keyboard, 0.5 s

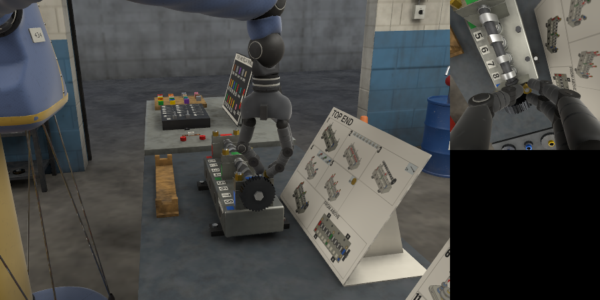R 88 331 873, 1 100 0, 98 -1 -20, 5, tips 0 -14 176, 15 14 177, -15 13 177. Base. Camera 513, -1 31 95, 100 2 0

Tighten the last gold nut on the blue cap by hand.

> d1 r4 e14 z6 thumb 0 -11 4 index 0 7 1 middle 0 5 1
